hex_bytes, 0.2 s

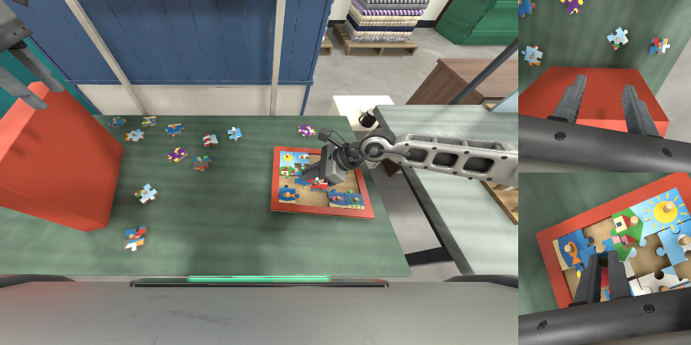R 145 456 290, -55 82 15, 27 0 96, 10. L -399 189 300, 0 100 0, 7 0 -100, 44. Base. Head 0 57. Camera 533, 0 84 55, 100 0 0

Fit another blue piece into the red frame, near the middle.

75083C88F8087FD815FF880080080080080080098A800800800800800
